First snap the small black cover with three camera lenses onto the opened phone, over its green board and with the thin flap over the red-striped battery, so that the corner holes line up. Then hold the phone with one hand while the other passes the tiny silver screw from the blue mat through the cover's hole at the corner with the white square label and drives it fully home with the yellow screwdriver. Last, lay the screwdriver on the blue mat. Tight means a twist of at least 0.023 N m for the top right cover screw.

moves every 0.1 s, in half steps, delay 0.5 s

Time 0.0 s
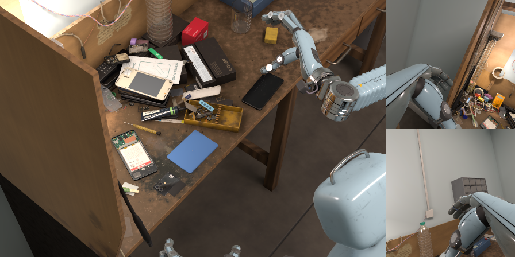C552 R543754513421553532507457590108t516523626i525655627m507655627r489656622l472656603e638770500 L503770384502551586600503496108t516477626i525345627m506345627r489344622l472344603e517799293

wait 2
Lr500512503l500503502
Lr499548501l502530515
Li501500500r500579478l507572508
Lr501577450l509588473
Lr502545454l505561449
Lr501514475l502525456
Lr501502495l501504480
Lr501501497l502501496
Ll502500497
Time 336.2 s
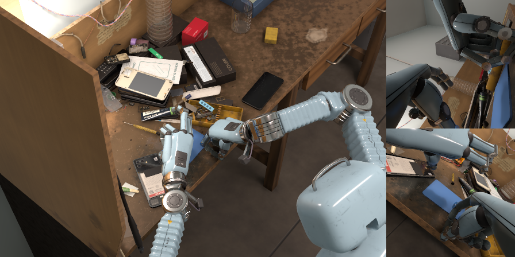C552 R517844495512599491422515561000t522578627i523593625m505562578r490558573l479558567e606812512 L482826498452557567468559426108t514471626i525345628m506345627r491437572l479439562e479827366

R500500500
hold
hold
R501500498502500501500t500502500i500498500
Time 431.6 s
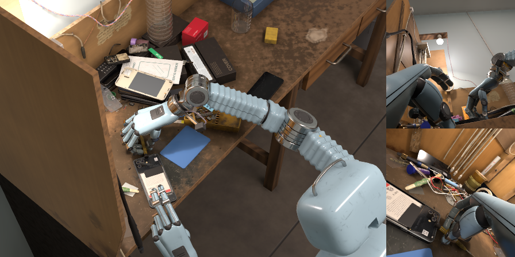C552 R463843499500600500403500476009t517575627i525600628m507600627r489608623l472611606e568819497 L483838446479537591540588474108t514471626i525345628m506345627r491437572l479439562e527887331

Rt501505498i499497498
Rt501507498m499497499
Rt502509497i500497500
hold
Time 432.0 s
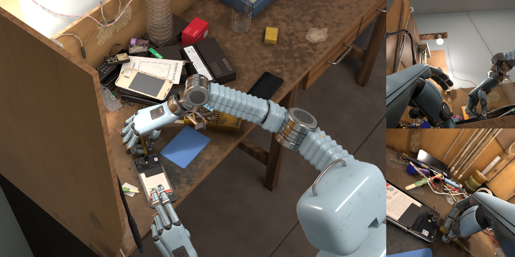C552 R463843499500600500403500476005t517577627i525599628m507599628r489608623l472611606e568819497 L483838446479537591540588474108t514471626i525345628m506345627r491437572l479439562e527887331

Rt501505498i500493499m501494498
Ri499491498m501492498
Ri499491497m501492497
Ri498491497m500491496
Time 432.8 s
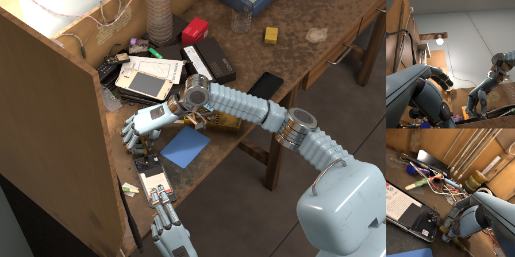C552 R463843499500600500403500476003t518578627i525598627m507597627r489608623l472611606e568819497 L483838446479537591540588474108t514471626i525345628m506345627r491437572l479439562e527887331

hold
hold
hold
hold
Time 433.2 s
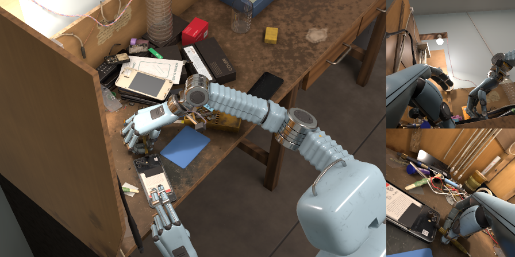C552 R463842499500600500403500476003t518574628i524594626m507592625r489608623l472611606e568819497 L483838446479537591540588474108t514471626i525345628m506345627r491437572l479439562e527887331

R500496500
R500494500
R501484499e501484501
R503474500
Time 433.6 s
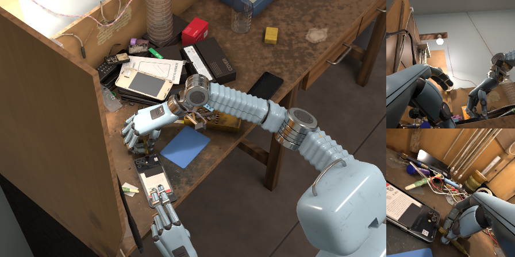C552 R463843499500600500403500476003t518574628i524594626m507592624r489608623l472611606e568819497 L483838446479537591540588474108t514471626i525345628m506345627r491437572l479439562e527887331

R501462501
R500458500
R501462499
R501472499
R500486500
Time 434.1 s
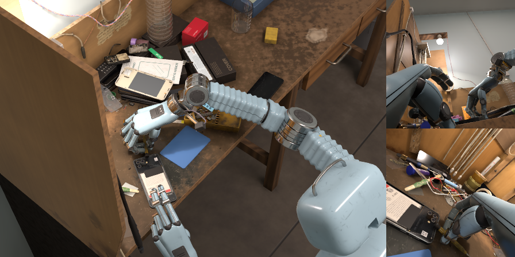C552 R463841499500600499403500476003t518574628i524594626m507592624r489608623l472611606e568817497 L483838446479537591540588474108t514471626i525345628m506345627r491437572l479439562e527887331

hold
hold
hold
Ri500501500m501506503
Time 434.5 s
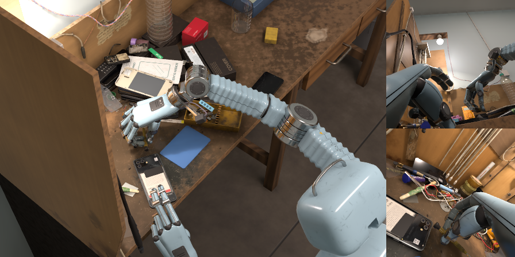C552 R463833499500600499403500476003t518574628i524594626m507592624r489608623l472611606e567812496 L483838446479536591539588474108t514471626i525345628m506345627r491437572l479439562e527887331

Rt501508498m501509504
Rt500507498
Rt501506498m501507503
Rt501506498i499494499m501503502
Ri499492498m500498500
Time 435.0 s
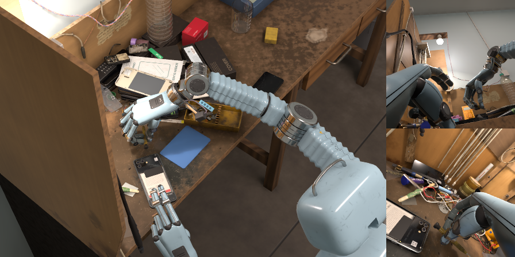C552 R463831499500600500403500476003t518574628i524594626m507592624r489608623l472611606e567811496 L483838446479537591540588474108t514471626i525345628m506345627r491437572l479439562e527887331

hold
hold
hold
Ri498496499m499493497
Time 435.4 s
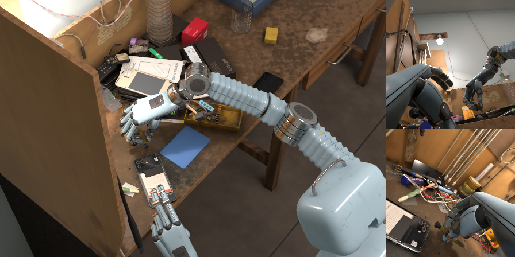C552 R463831499500600500403500476005t518578627i525598627m508602629r489608623l472611606e567811496 L483838446479537591540588474108t514471626i525345628m506345627r491437572l479439562e527887331

Ri498494498m499491496
Ri497492497m499491496
Rm499491496
R501498499i499491497
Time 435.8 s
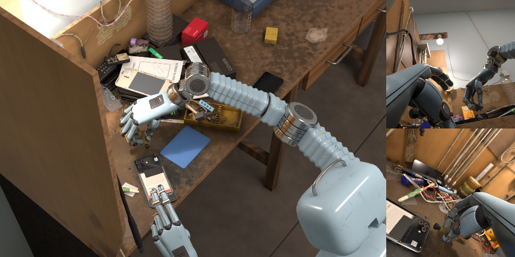C552 R463831499500600500403500476004t518578627i525597627m508601629r489608623l472611606e567811496 L483838446479537591540588474108t514471626i525345628m506345627r491437572l479439562e527887331

Rt501506498i500491497m499495498
hold
hold
hold
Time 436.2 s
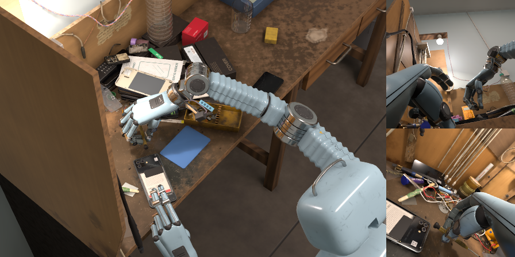C552 R463831499500600500403500476003t518577627i524597627m508597627r489608623l472611606e567811496 L483838446479537591540588474108t514471626i525345628m506345627r491437572l479439562e527887331

R499492501493502501500
R496484501486506503500
R497474500479510504500
R496468499472512508500
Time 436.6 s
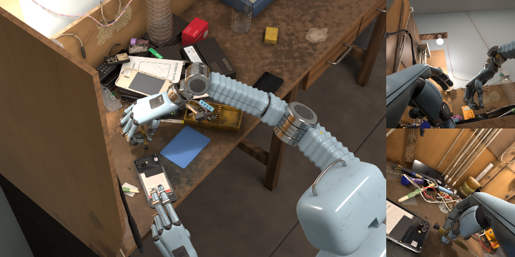C552 R463831499500600500403500476003t518575627i524595626m507595626r489608623l472611606e567811496 L483838446479537591540588474108t514471626i525345628m506345627r491437572l479439562e527887331

R499470499469512508500
R500474497467512507500
R501474496469514508500
R503474492469514508500
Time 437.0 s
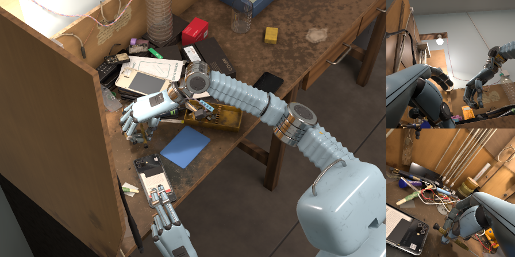C552 R463830499499600494402498478003t518575627i524594626m507594626r489608623l472611606e566811495 L483838446479537591540588474108t514471626i525345628m506345627r491437572l479439562e527887331

R506478492467512507500
R507480493467512507500
R509482492469514508500
R509484492469514508500e529526519 L500496500
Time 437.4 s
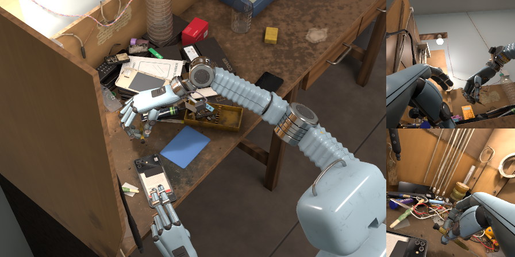C552 R462823498492596472401489489003t518575627i524594626m507594626r489608623l472611606e568812496 L483838446479537591540588474108t514471626i525345628m506345627r491437572l479439562e527887331

R510488493467512507500e529524516 L500484503499500499500
R511492492467512507500 L496470507496498496500
R511494492467512507500 L490454515493498493500
R513494493467512507500 L484444524492498491500
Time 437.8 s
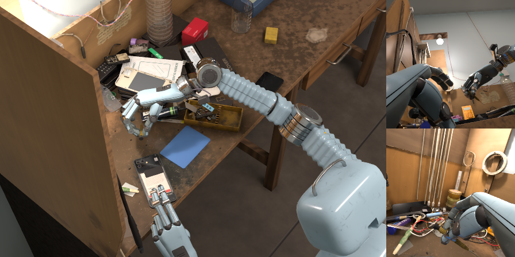C552 R462818495483585451402482503003t518575627i524594626m507594626r489608623l472611606e572817500 L483838446479537591540588474108t514471626i525345628m506345627r491437572l479439562e527887331

R513496496469512508500 L473456535490498490500
R514500497469512508500 L463474548489498489500
R514504500467512507500 L455488557489498489500
R514504500467512507500 L452496563490500490500e445460553
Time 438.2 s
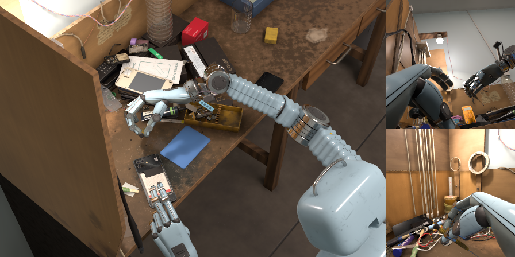C552 R464814493473570434404480518003t518575627i524594626m507594626r489608623l472611606e579824504 L482834447479538590541587473108t514471626i525345628m506345627r491437572l479439562e522884330

R513508502467514507500 L450502566492500489500e451460556
R513510504467514507500 L450502566492500489500e458462557
R513510507469512508500 L452500563490500490500
R513510510469512508500e528516503 L457502559490500490500
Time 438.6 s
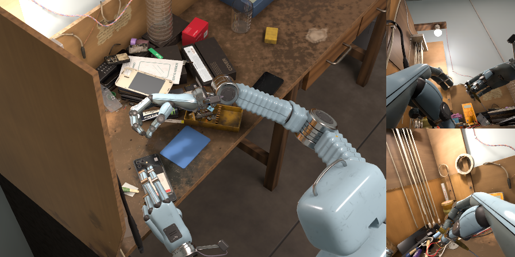C552 R466813491462551422407480532003t518575627i524594626m507594626r489608623l472611606e586831506 L476826455481546587548581467108t514471626i525345628m506345627r491437572l479439562e503871336

R511512511467512507500 L467506546493500493500
R513512513469512505500 L477508531496498496500
R508514511474510505500 L487514518
R504508510482506504500 L496514510
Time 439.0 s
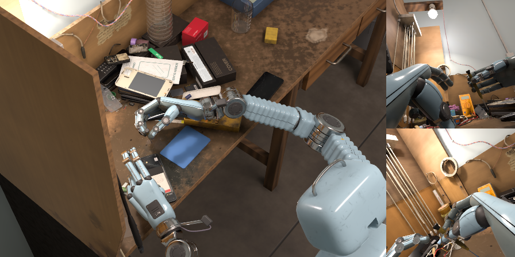C552 R468814492452528417413485546003t518575627i524594626m507594626r489608623l472611606e593837508 L465826469486554583555574462108t514471626i525345628m506345627r491437572l479439562e493863348

R503504506 L499510504500500500500
L499506501
R501500499500500500500
hold
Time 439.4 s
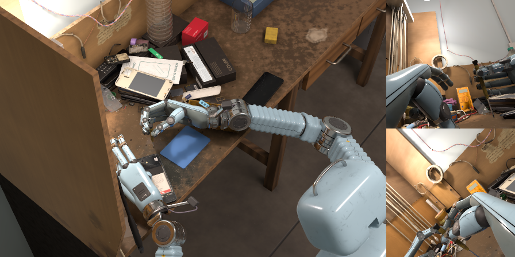C552 R471815494443505418418493557003t518575628i524594626m507594626r489608623l472611606e599841508 L458828479489559580559568458108t514471626i525345628m506345627r491437572l479439562e488857357

hold
hold
R500504500
R500508500499500499500 L501500499
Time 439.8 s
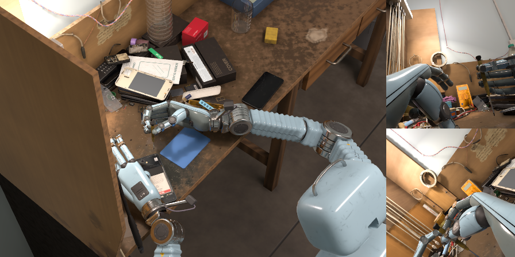C552 R471816496440498420420496560003t518575627i524594626m507594626r489608623l472611606e599845507 L457830481489560580560568458108t514471626i525345628m506345627r491437572l479439562e489859359

R501514499497500497500 L501502499
R503516500497500497500 L500502500
R501516501497500497500 L500504500
R500512500
R501506499 L501502499
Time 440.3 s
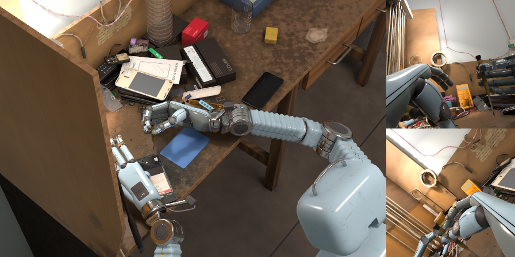C552 R471817496440498420420496560003t518575627i524594626m507594626r489608623l472611606e599845507 L457830481489560580560568458108t514471626i525345628m506345627r491437572l479439562e489859359

R501502499
R500500500 L500502500
R500500500
hold
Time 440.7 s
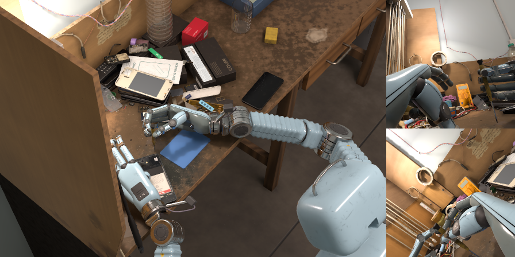C552 R471820496440497420420499560003t518575627i524594626m507594626r489608623l472611606e600846507 L457831481489560580560568458108t514471626i525345628m506345627r491437572l479439562e489859359

hold
R500500500
L501504501
R501502499
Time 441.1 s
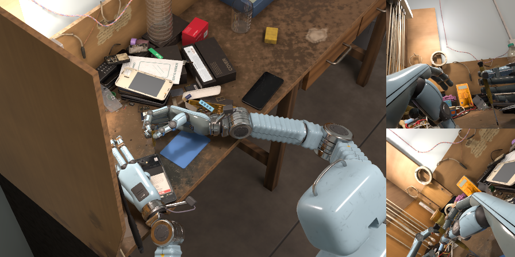C552 R471821496440497420420500560003t518575627i524594626m507594626r489608623l472611606e600847506 L457831481489559580560568458108t514470626i525345628m506345627r491437572l479439562e489859358

R501502499
R500502500
R500502500 L500502500
R500502500
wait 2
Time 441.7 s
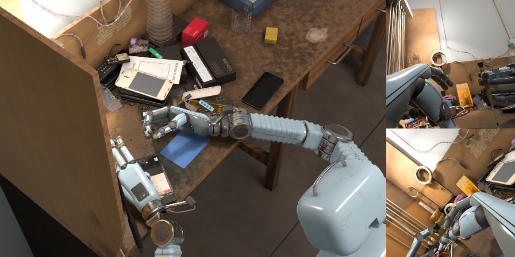C552 R471822496440497420420500560003t518575627i524594626m507594626r489608623l472611606e600847506 L457831481489560580560568457108t515470626i525345628m506345627r491437572l479439562e489859358

hold
R500502500
hold
R500502497500502500500
R501502496500508500500
R504502496500518500500e490552476
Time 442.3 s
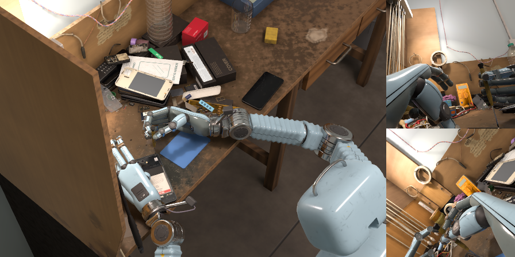C552 R471822496440497420420500560003t518575627i524594626m507594626r489608623l472611606e600847506 L457831481489560580560568457108t515470626i525345628m506345627r491437572l479439562e489859358

R504502499500522500500
R503502500500524500500
R503502497500524500500
R503502497500524500500
R504502499499524501500
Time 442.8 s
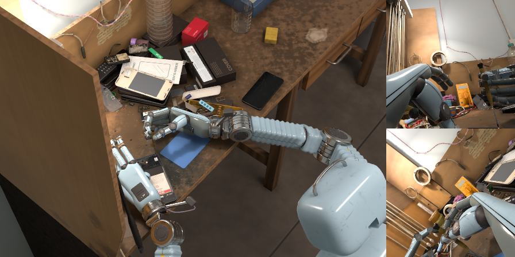C552 R471822496437497422422499563003t518575627i524594626m507594626r489608623l472611606e600850505 L457831481489560580560568457108t515470626i525345628m506345627r491437572l479439562e490859358

R504502496499524501500
R503502494500522500500
R501502496500522500500
R503504497500524500500
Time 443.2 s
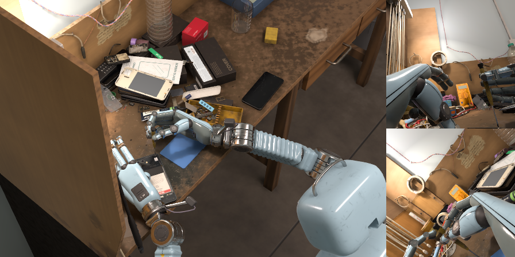C552 R472822496424498435435499576003t518575627i524594626m507594626r489608623l472611606e596863497 L457831481489560580560568457108t515470626i525345628m506345627r491437572l479439562e489860358

R503504497500524500500
R501504496500524500500
R501504496499524499500
R501504496499524499500
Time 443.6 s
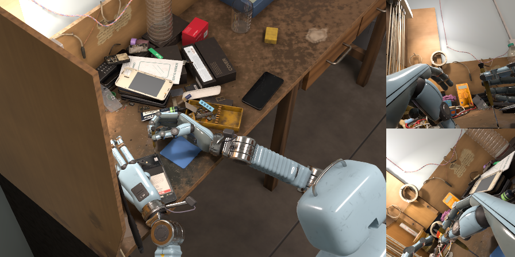C552 R472822496414497449449499586003t518575627i524594626m507594626r489608623l472611606e590872487 L457831481489560580560568458108t515470626i525345628m506345627r491437572l479439562e489860358

R501504496500522500500e475508463
R500504494500522500500
R500504494500522500500e478498477
R500502497500514500500
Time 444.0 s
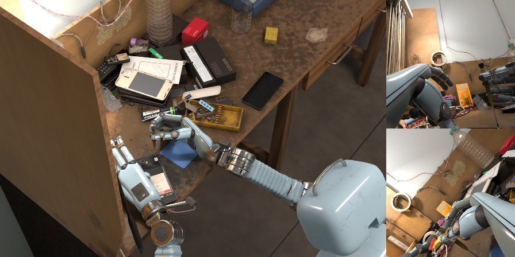C552 R472822496406497465465499594003t519575627i524594626m507594626r489608623l472611606e583877477 L457831481489560580560568458108t515470626i525345628m506345627r491437572l479439562e489860358

hold
hold
R500504497499510499500e493494501
R500504494499520499500e484486501
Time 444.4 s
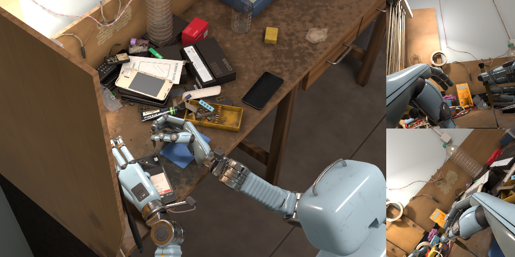C552 R473822495402497481481499598003t519575627i524594626m507594626r489608623l472611606e577879469 L457831481489560580560568458108t515470626i525345628m506345627r491437572l479439562e489860358

R499504496500522500500e482486498
R500504497500518500500
R500502497500512500500e487490501
R499502499499508499500
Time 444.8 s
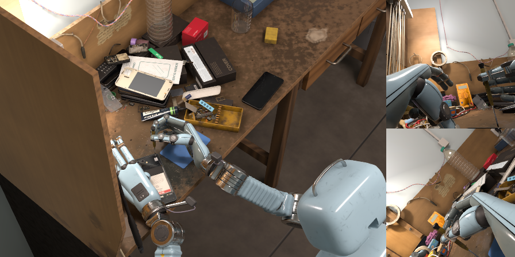C552 R473822496401497486486499599003t519575627i524594626m507594626r489608623l472611606e576878468 L457831481489560580560568458108t515470626i525345628m506345627r491437572l479439562e489860358

Re497494508
hold
hold
hold
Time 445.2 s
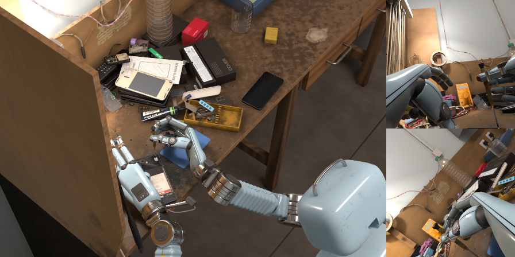C552 R473822495400496501501499600003t519575627i524594626m507594626r489608623l472611606e572876467 L457831480489560580560568458108t515470626i525345628m506345627r491437572l479439562e489860358

R500500500
R500498500
R500496500500496500500
R500494503500490500500
